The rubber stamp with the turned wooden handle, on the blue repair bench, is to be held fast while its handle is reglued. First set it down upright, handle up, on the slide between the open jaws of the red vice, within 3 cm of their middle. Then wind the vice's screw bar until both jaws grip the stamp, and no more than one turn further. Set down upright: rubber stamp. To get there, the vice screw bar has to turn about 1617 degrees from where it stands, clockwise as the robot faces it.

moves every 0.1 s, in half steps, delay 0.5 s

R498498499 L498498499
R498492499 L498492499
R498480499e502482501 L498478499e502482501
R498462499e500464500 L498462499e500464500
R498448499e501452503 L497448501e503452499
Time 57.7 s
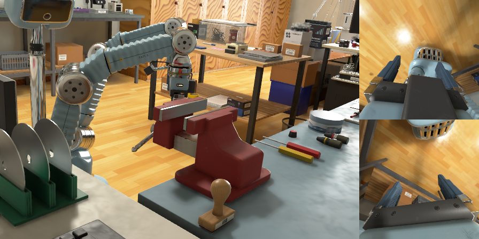C518 R506591531500600500494500600094e434566520 L500591632500600500506500400094e431569648

R498440499e506456506 L498442499e508456496
R498446499e505456504 L500446500e505456497
R498452499e501456503 L500450500e503456499
R499454502e501456503 L498454499e500456500
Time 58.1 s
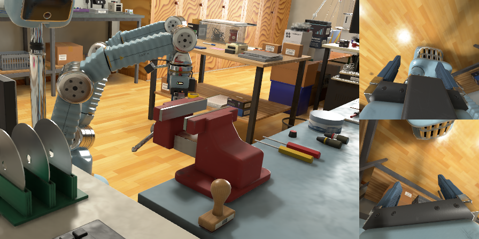C518 R506587531500600500494500600094e435562520 L500587632500600500506500400094e431565648

R499456502e500456500 L498456499e499456502
R498468499e496456494 L498468499e494456504
R498484499e496474494 L497484501e495474503
Re499492497
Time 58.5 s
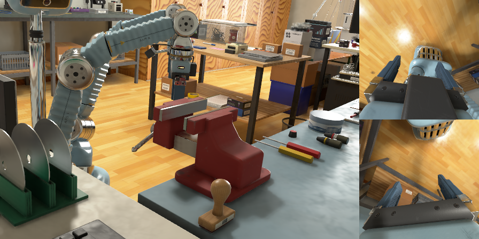C518 R506577531500600500494500600094e435553521 L500577632500600500506500400094e432556647

hold
hold
hold
R501488484497492497468
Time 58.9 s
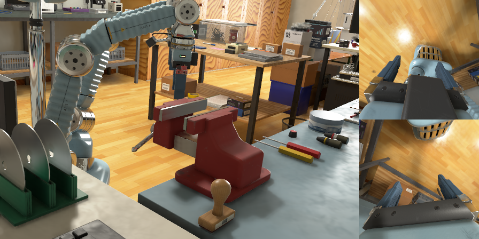C518 R506570531500600500494500600094e435545520 L500571632500600500506500400094e431548648

R505476466491482495500
R509466448485472493500
R513460437480464489500
R516452425479458487500
R519446418477454486500
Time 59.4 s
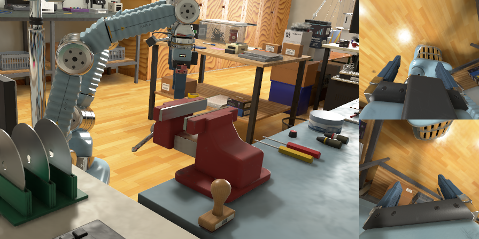C518 R506570531500600500494500600094e435545520 L500571633500600500506500400094e431548648

R520446416475452487500
R520446414473452487500
R519446411473452485500 L498496499
R520448410473450485500
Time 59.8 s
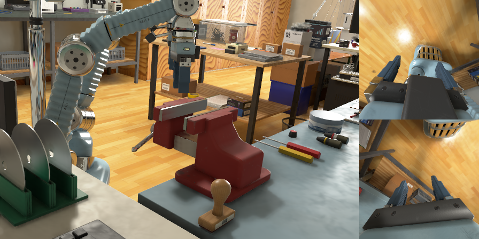C518 R509564520507599490473512596062e436546518 L500571633500600500506500400094e431548648

R518452409473450485500
R516456406473450487500
R512460401472454491500
R509466396470456496500
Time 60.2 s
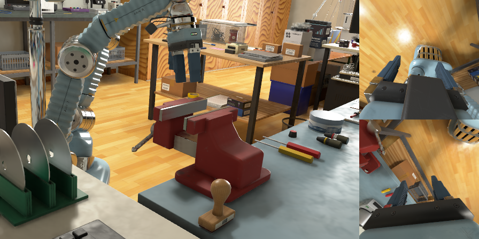C518 R513553503521595479445530578062e438547515 L500571633500600500506500400094e431548648

R506472392466460501500
R504476386462462506500
R501482384461464510500
R499488382461466510500
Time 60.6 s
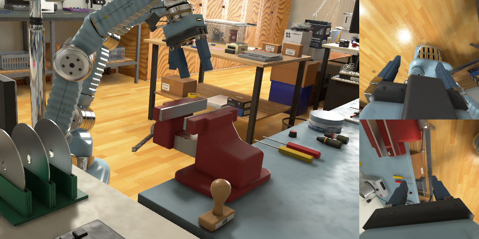C518 R517544484539588473426547548062e437547509 L500571632500600500506500400094e431548648

R497492383461466510500
R495494382459466510500
R495496382459464510500
R496496385461464510500
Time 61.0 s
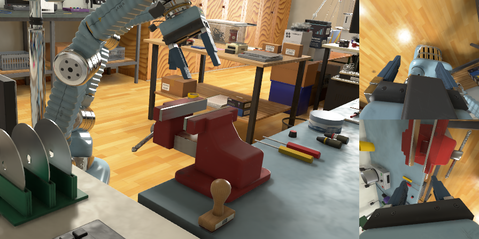C518 R518540462545582465416552513062e443550505 L500570632500600500506500400094e431548648

R496500391463468509500
R497504400466470508500e520540439
R495506420472476508500e509530453
R496512442480484508500e495510477
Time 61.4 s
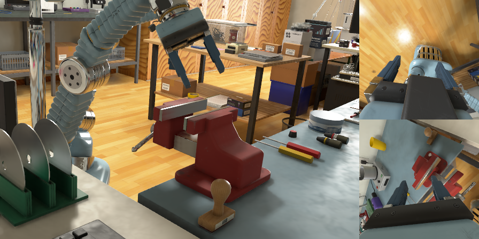C518 R518539438549574455413544478062e446554497 L500571632500600500506500400094e431548648

R496512461486490504500e477484505
R494514468488492504500
R492518466490492505500
R494522466490494505500
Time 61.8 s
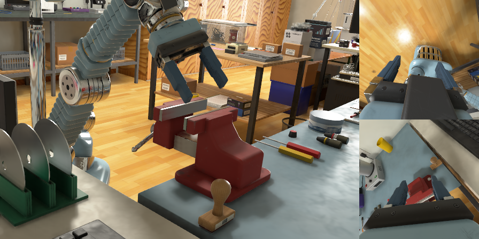C518 R517540417555566449419530450062e449561485 L500570632500600500506500400094e431548648

R496530469488494504500
R497536476485492506500e439482492
R503536480487492506500e450492486
R511536480491494503500e474500483
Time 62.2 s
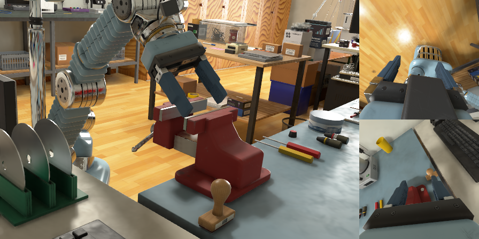C518 R516544408556564447422520441062e446559485 L500570632500600500506500400094e431548648

R519534481e496506486
R520530484e511510487
R517520487
R506506494
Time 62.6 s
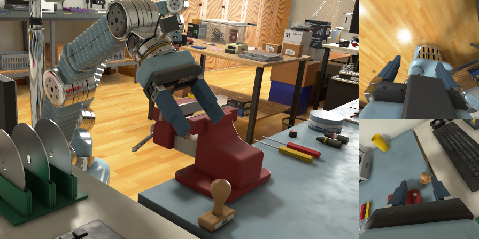C518 R515551401556562445424513436062e437557484 L500570632500600500506500400094e431548648

hold
hold
hold
hold
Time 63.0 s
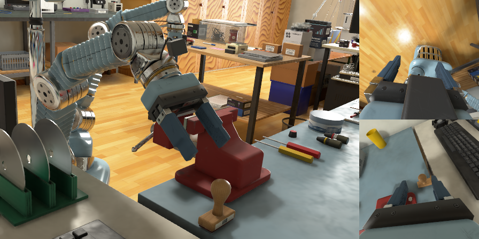C518 R519558397557561444425510434062e437559481 L500570632500600500506500400094e431548648

hold
R497494503
R497492503
hold
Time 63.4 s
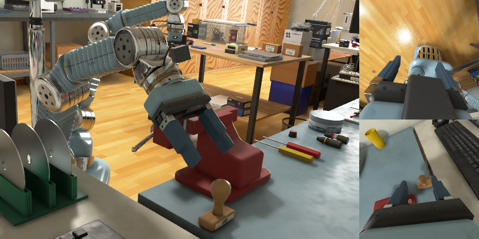C518 R520559396557561444425510434062e437559481 L500570632500600500506500400094e431548648

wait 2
R504506493
R511518485
R516530476
R517530474500498500500
R516528476
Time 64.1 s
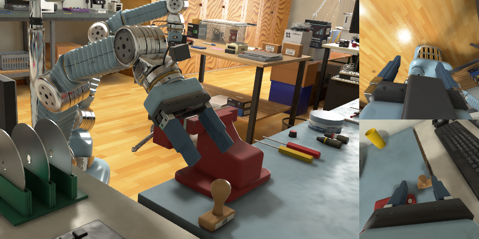C518 R520559397557561444425510434062e437559481 L500570632500600500506500400094e431548648

R513524479
R511516485
R508512490500498500500
R502506494
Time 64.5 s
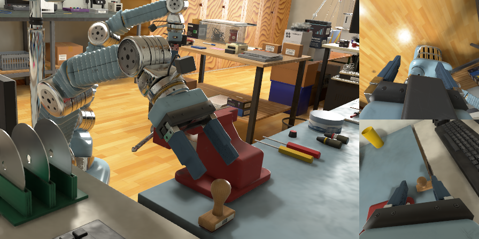C518 R523564392557561445426510434062e440562478 L500570632500600500506500400094e431548648

R499500497500500500500
R499494502
hold
R497496501500500500460
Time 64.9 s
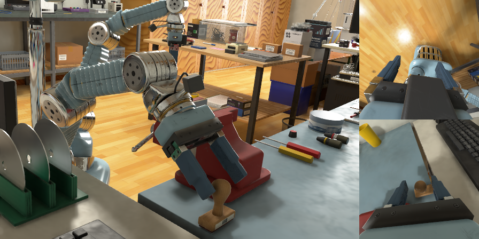C518 R526569388557561445426510433062e442566474 L500570632500600500506500400094e431548648

R497496501500500500460
R497496501500500500460
R499496504500500500460
R499496504500500500468
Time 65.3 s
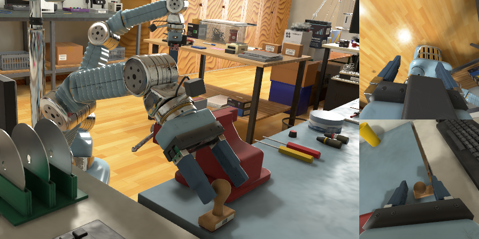C518 R526570388557561446426510433062e443567473 L500570632500600500506500400094e431548648

hold
R497492503
R488480511
R478464522498500499500
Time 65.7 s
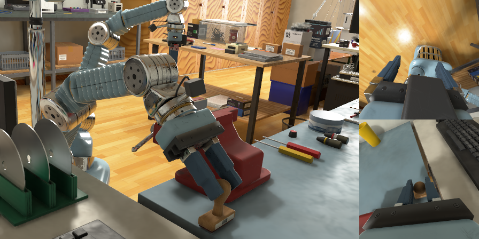C518 R526570388557561446426510433030e443567473 L500570632500600500506500400094e431548648

R465446535
R456434544
R449424553
R447418558
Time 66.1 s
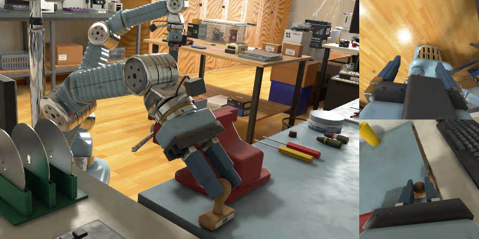C518 R526569389557561446426510433030e442566474 L500570632500600500506500400094e431548648

R444412561
R448414563
R455418572
R468428582
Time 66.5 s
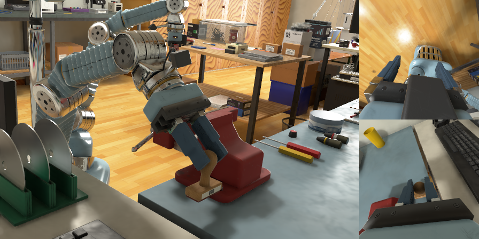C518 R518557397557561445426509433030e435559480 L500570632500600500506500400094e431548648

R493446592
R518466599
R536488590
R543498580
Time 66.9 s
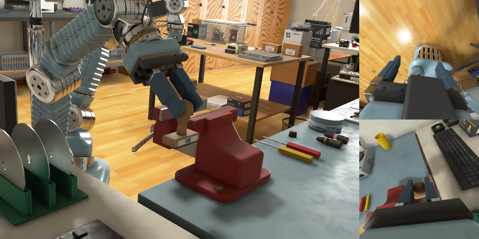C518 R508540410557561445426510433030e430553487 L500570632500600500506500400094e431548648

R540504564
R535504552
R527504540
R519502532
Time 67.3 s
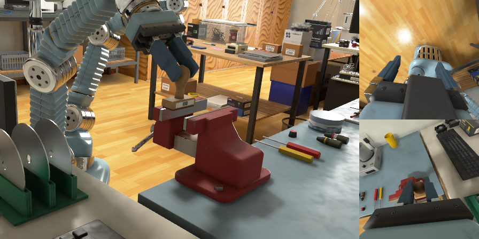C518 R510533428557561445426509433030e426550494 L500570632500600500506500400094e431548648

R509500518
hold
hold
hold
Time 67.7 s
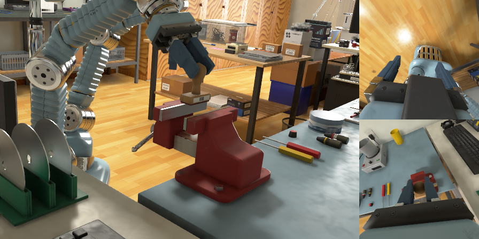C518 R517535439557561445426509433030e427549495 L500570632500600500506500400094e431548648

hold
hold
hold
R498498499
hold
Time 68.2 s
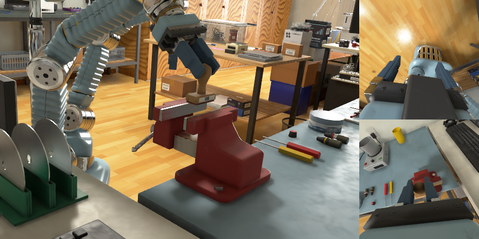C518 R519535441557561445426509433030e427549496 L500570632500600500506500400094e431548648

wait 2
R497512501
R497528501
R496544501
R496550501
R496548501
R495542503
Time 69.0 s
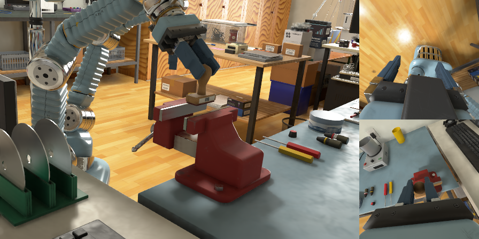C518 R519535441557561445426509433030e426549496 L500570632500600500506500400094e431548648

R495536503
R496528501500498500500
R497520501
R499514502
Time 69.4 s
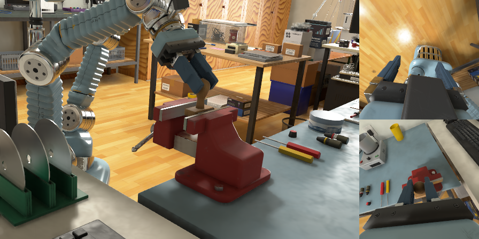C518 R519545441557561445426509433030e419547500 L500570632500600500506500400094e431548648

hold
hold
R497498501500500500519
hold
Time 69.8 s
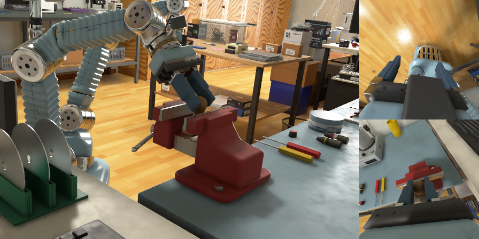C518 R518553441558561446427509433030e415546502 L500570632500600500506500400094e431548648

hold
hold
R495494503
R485484512
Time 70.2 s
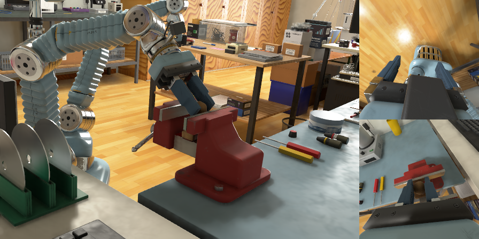C518 R518554441558561446427510433032e415546502 L500570632500600500506500400094e431548648

R473472523
R463460534497500497500
R455458542491498495500
R449466546483496488500
R445480545475494481500
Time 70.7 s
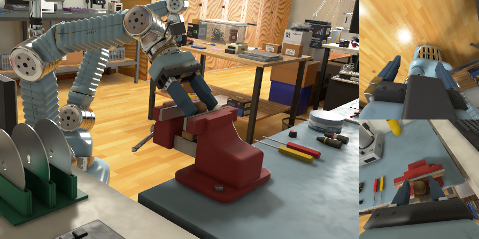C518 R518554441558561446427510433049e414546503 L500570632500600500506500400094e431548648

R443504544471494480500
R442526546471494480500e407518596
R447542546474494483500
R453546539478496484500
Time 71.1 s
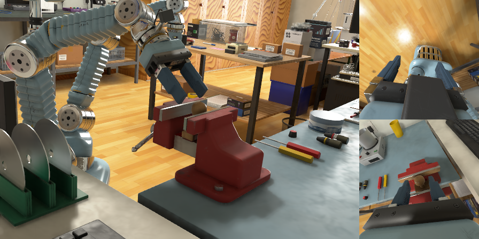C518 R510547448560557444428509432049e404545510 L500570632500600500506500400094e431548648

R462544532483498488500
R468538525486498491500
R475530519489498494500
R480524515491498495500
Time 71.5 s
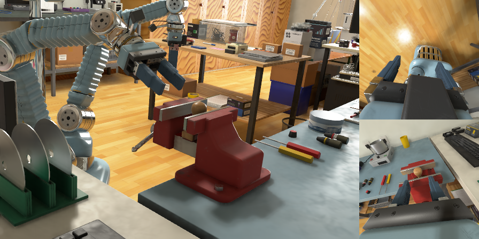C518 R499549457569535437432505427049e386548528 L500570632500600500506500400094e431548647

R489512509
hold
hold
hold
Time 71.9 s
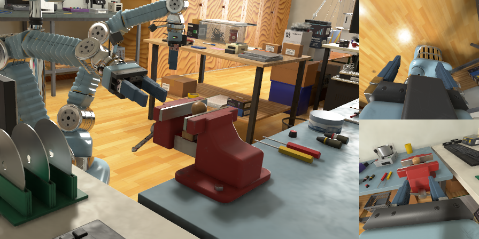C518 R492558464573521435433501426049e381552545 L500571632500600500506500400094e431548647

hold
hold
R503496491499500497460
R506496481499500497460
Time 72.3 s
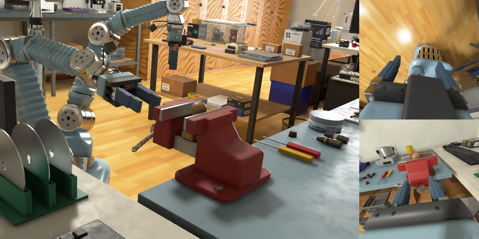C518 R490561465574518435434500425049e381554549 L500571632500600500506500400094e431548647

R508500469498500499460
R504504461500500500470
R501512454
R496520450
R490536454
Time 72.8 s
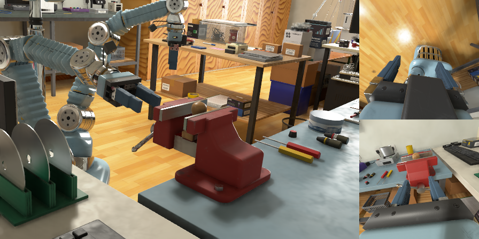C518 R491561464574517435433500425037e383553549 L500571633500600500506500400094e431548647

R486550466
R489562482
R499566497e568494535
R517568518
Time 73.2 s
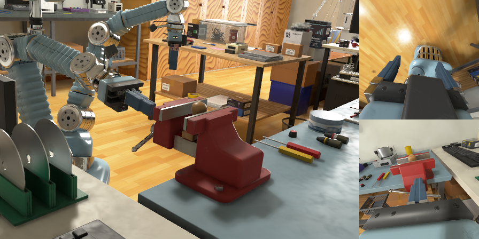C518 R492563456574517435434500425000e388550545 L500571632500600500506500400094e431548647

R534572537
R549554554
R559524564
R556478565
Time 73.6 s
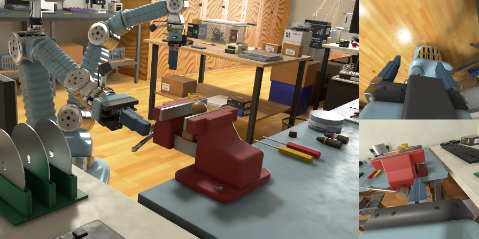C518 R491574450574517435434500425000e400548551 L500571632500600500506500400094e431548647

R556450565
R544420551
R522402524 L499498502
R492402491
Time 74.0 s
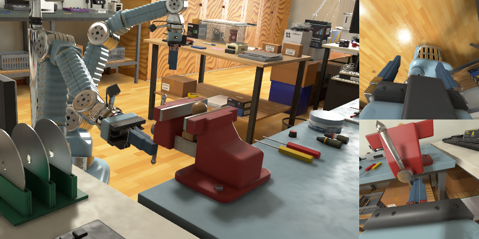C518 R497584457573516434433501426000e414551562 L500571632500600500506500400094e431548647

R470410469
R449444443
R440476432 L497498501
R442514432
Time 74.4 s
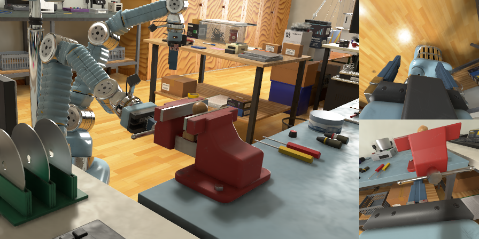C518 R506575466572519433432501427000e407551561 L500571633500600500506500400094e431548647

R446542436
R462572456
R483588482e561494531
R509590509
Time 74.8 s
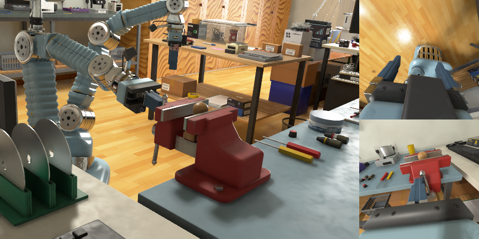C518 R500562460574518435434500425000e393548546 L500571632500600500506500400094e431548648

R528584530
R545562549503502505500
R557526563 L499496497
R558484566
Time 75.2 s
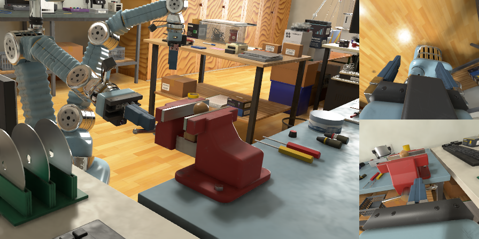C518 R492571450575516436435501424000e397547547 L500571633500600500506500400094e431548648

R556456565
R546426551
R527406528 L501498504
R492404491 L498496499
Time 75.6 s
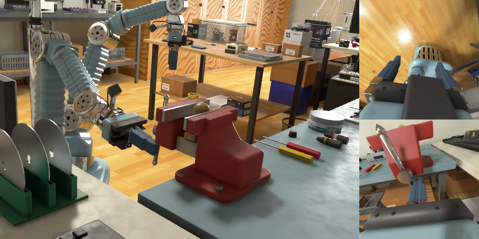C518 R498584456573515434433501426000e412549558 L500571632500600500506500400094e431548647

R470412469
R449444445
R442478434
R442516432 L498498499
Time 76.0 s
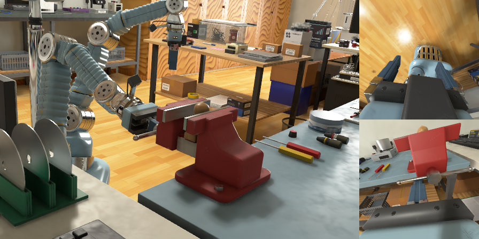C518 R507575465573518434433501426000e408550560 L500571633500600500506500400094e431548648

R444544435
R461572453
R484588480e549494518 L498498499
R509590509e571494534
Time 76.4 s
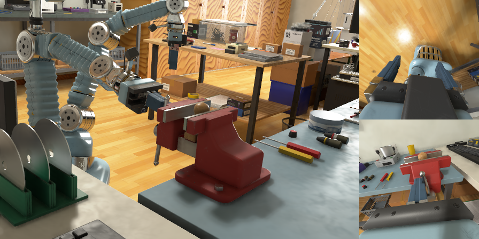C518 R501562459574518435434500425000e395548546 L500570632500600500506500400094e431548648

R528584530e580500545
R545562549
R555534563
R556486565 L498496499
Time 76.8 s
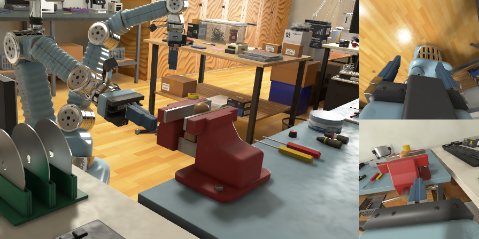C518 R493571449575516436435501424000e397547544 L500570632500600500506500400094e431548648

R556460565
R546428553
R528406530
R494404494 L498496499
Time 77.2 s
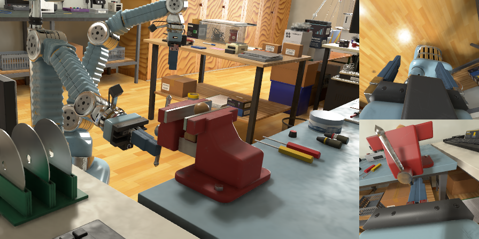C518 R500583455573515434433501426000e411548555 L500571632500600500506500400094e431548647

R472410470
R451442446 L496496499
R442476434
R442514432
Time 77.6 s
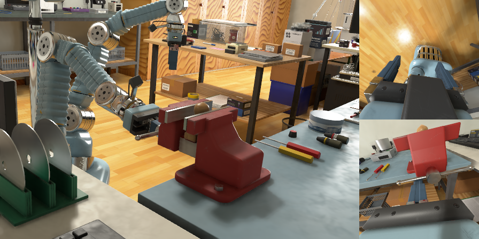C518 R508576464573518434433501426000e408550558 L500571632500600500506500400094e431549647

R444542435
R459570453 L496496499
R480588477
R506592506
